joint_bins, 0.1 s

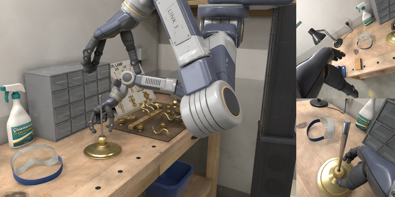R joints -33 25 26 75 14 -66 1, 536 16 89, -17 40 -90, 97 22 -9, 51, tips 15 13 124, 24 80 126, 6 80 125, -10 40 62, -21 39 56. L joints -92 -66 147 123 82 -115 15, 322 374 413, 0 0 -100, -100 0 0, 96, tips 15 12 123, 21 -106 124, 4 -106 125, -13 -107 122, -28 -104 102. Torso joints 760. Base. Camera 47 1016 536, 27 -92 -28, -96 -28 0

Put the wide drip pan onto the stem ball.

129 129 128 129 128 125 128 137 128 128 128 128 128 128 128 128 128 128 128 128 128 128 128 128 128 128 128 128 128 128 255 128 128 128 128 128 128 128 128 128 128 128 128 128 128 128 128 128 128 128
